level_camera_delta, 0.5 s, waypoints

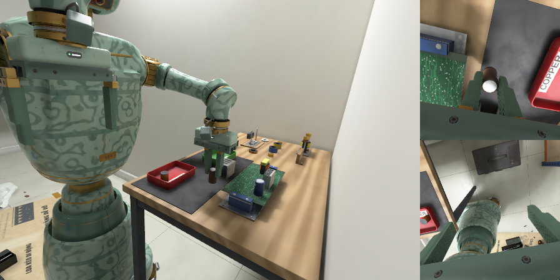R -207 88 304, 0 100 0, -52 0 -85, 110. L 28 249 519, 1 100 1, -85 0 53, 23. Base. Camera 316, 2 29 96, 100 -8 0

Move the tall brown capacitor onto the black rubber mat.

R501500500 L490530503500500501489
